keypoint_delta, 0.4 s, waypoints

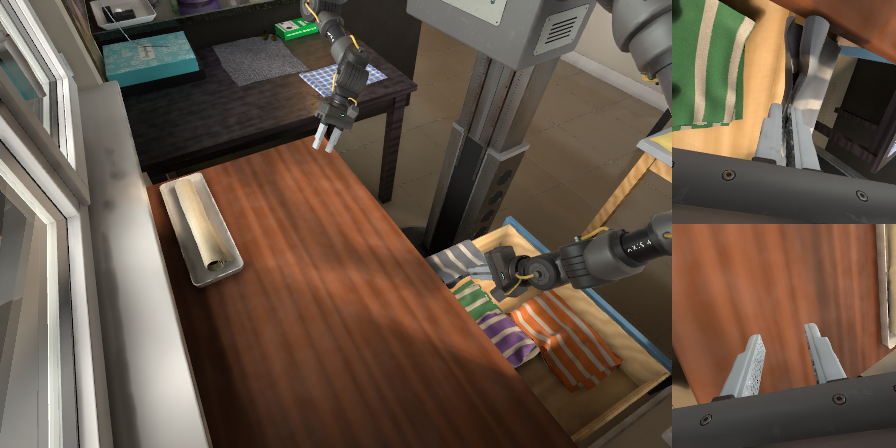R -46 696 906, -42 80 -43, -72 -58 -39, 40. L 346 805 527, -41 77 49, -35 -63 69, 6. Camera 1606, -1 76 65, 100 1 0

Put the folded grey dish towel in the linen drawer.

R500500500 L512506476499495505502501499
